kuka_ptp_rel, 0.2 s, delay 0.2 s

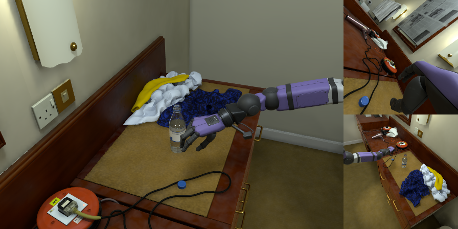R joints 28 10 71 -27 -17 -17, 575 -151 161, 48 -13 -87, 87 19 46, 50, tips 15 15 122, 23 80 123, 6 80 123, -8 31 79, -18 32 70. Torso joints 445. Base. Camera 798 565 823, -18 -80 -57, -97 24 -3

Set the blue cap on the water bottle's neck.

GRIP(50.7)
SET_torso({t1 -17.6})
